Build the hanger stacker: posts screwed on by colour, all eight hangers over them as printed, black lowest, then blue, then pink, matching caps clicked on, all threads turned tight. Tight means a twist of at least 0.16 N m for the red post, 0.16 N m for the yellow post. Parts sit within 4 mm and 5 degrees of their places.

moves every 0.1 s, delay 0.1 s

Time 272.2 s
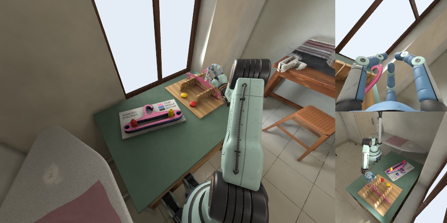C549 R576606441463472589592476530020t500482647i516509647m484509647e566553341

R527535495481474507500
R515532500483480504500
R506527504486486503500
R499517507491492502500
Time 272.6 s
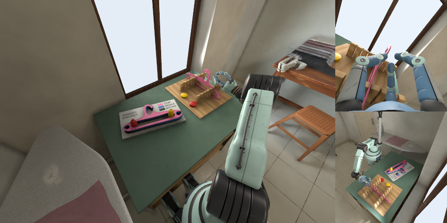C549 R585620439436488576577496564020t500482647i516509647m484509647e584567341

R496508507496497500500
R496503504
hold
hold
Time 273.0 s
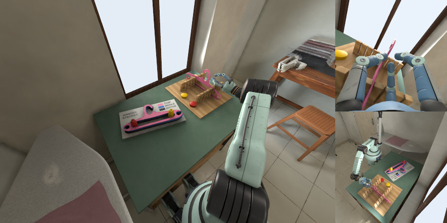C549 R584624441433492574574500567020t500482647i516509647m484509647e585573342

hold
R495500505
R491500510
R487500514
R486500515
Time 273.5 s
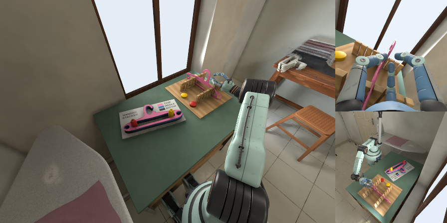C549 R582624443433492574574500567020t500482647i516509647m484509647e584573343

R489500512
R493500508
R498500503501500500500
hold
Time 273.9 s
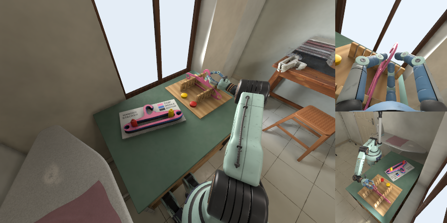C549 R578624448433492574574500567020t500482647i516509647m484509647e581575344

hold
R500499500
hold
hold
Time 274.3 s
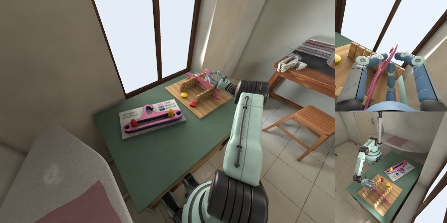C549 R578624448433491573574500568020t500482647i516509647m484509647e581576345

Rt500505500i495497500m504498500
hold
Rt500505500i495497500m505498500
Rt500505500i495497500m505497500
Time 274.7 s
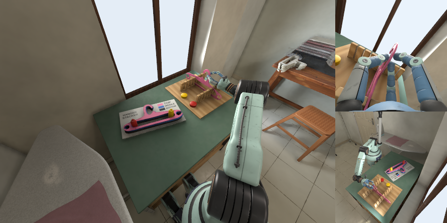C549 R578624448433491573574500568012t500486647i512507647m487507647e581575345

Rt500505500i495497500m505497500
Rt500500499i494497500m505497500
Ri494496499m505497499
Rt500504499i497497498m502498499
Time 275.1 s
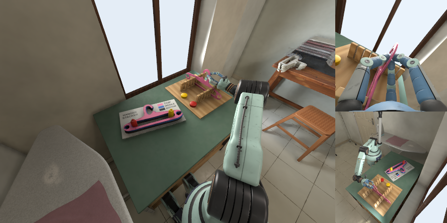C549 R578624448433491573574500568005t500487647i508505648m492505647e581575345

Rt500510497i493495495m507495495
Rt500515494i487492490m513492491
Rt500516491i483489487m516490488
Rt500515492i484489488
R500499500
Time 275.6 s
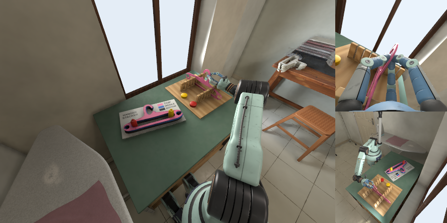C549 R578624448433491573574500568001t500489647i505504647m494505646e581575345

R500496500
R500488500
R500478500
R499467501501501499500
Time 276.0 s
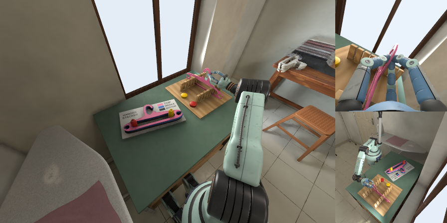C549 R577620448433492573574500568001t500489647i505504647m494504646e581574344

R496456501503502499500
R490453502507505500500
R483456505513510499500
R475464507518517497500
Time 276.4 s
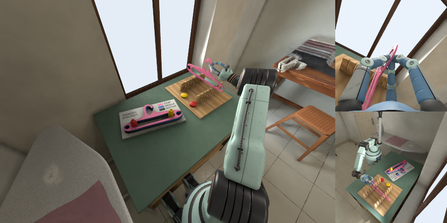C549 R575602449437486577578494563001t500489647i505505647m494504646e577561342

R467475506521523496500
R462486505521527495500
R460494504519529493500
R457499502516531492500
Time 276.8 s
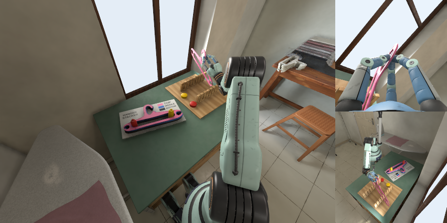C549 R561591452465465587593473527001t500489647i505505647m494504646e561551341

R455502499512532492500
R451504496508532492500
R448505494505532492500
R445505490502533492500
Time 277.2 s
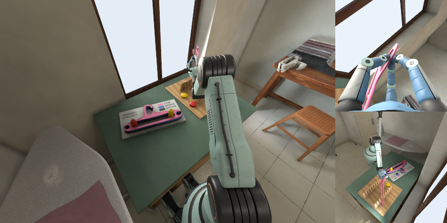C549 R542592451501454589589460478001t500489647i505505647m494504646e539551343

R442506486498534492500
R440506481493533492500
R440507476489531493500
R440508471486530495500
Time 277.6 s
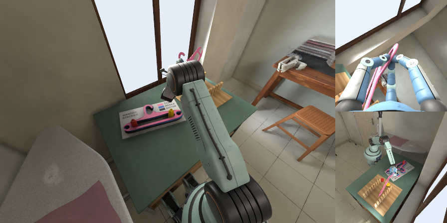C549 R518595444537456582562447443001t500489647i505505647m494504646e514555339

R442508467482528496500
R445508465478526497500
R446508461475524498500
R448510459472521499500
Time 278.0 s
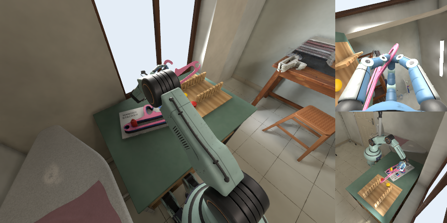C549 R493599429567475570534426442001t500489647i505505646m494504646e494559331

R452510458470518500500m515491490
R454513457468516502500
R458517457467513503500
R463522460468509504500
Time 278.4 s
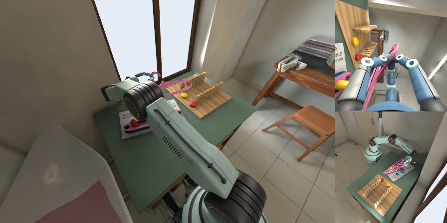C549 R473605409583505555523406473001t500490647i505505646m494504646e481565322

R470525466472506504500
R480524476480504503500
R489520486489503502500
R495513493494502501500
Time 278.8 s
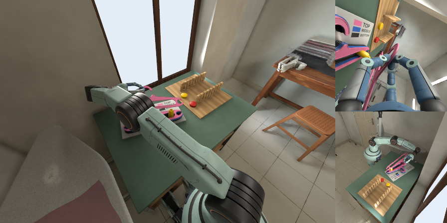C549 R461616395587527542527404507001t500490647i505505646m494504646e474573318

R500505498
R501501500
hold
hold
